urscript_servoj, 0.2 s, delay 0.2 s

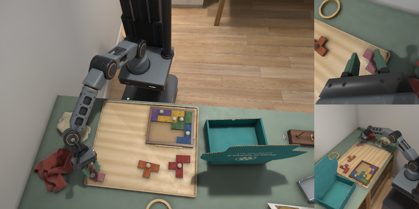R joints 9 53 55 -132 -50 -76, 756 -3 98, 54 49 -69, 67 -74 0, 40. Torso joints 373. Base. Camera 806 371 1066, -41 -15 -90, -23 97 -6
servoj([0.1584, 0.9215, 0.9678, -2.3052, -0.8660, -1.3291])
rq_move(146)
set_torso([0.373])
set_base([0.000, 0.000, 0.0000])

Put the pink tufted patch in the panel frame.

servoj([0.1762, 1.0262, 0.8321, -2.3286, -0.8751, -1.2848])
set_base([0.000, 0.000, 0.0001])
